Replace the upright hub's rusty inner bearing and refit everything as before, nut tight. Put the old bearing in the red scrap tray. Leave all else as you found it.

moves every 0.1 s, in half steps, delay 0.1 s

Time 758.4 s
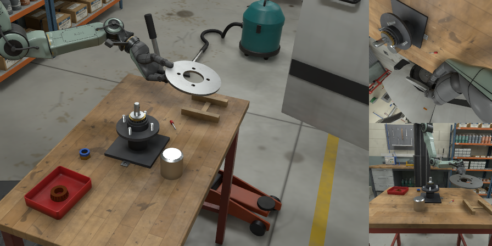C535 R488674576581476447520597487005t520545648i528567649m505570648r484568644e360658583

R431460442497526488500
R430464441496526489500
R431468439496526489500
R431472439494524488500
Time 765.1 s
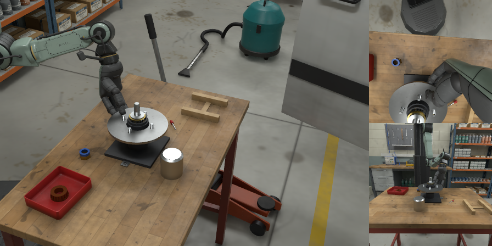C535 R452699544550550429471587541014t520543646i527576650m505576649r484577646e353661571

Rt499496501r500499500
R502502501m500498500
Ri500499500r500499500
hold
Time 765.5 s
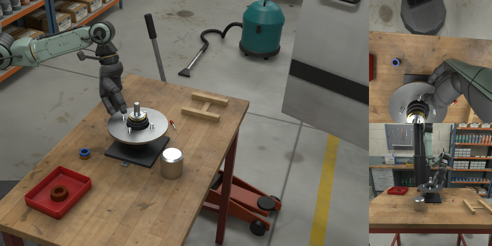C535 R452699544550550429471587541025t519534648i527578650m505578650r484578645e353661571

hold
R487500517
R476498534
R476490534
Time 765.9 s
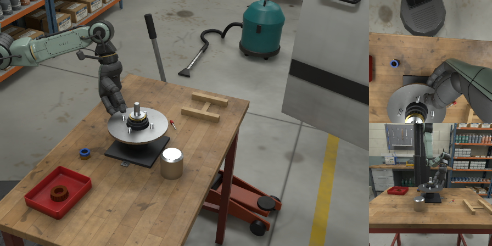C535 R450699548550550429471586541025t519534648i527578650m505578650r484578645e351661572

R483482525
R490488513
hold
hold
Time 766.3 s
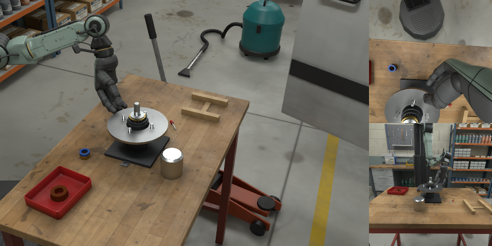C535 R447696551550550429471587541025t519534648i527578650m505578650r484578645e349662573

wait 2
Rt500499501i500503501
Rt500489503i501514503m500507502r500494497
Rt500473503i502530503m501523503r501478482
Rt500461500i503536500m502537502r503469458
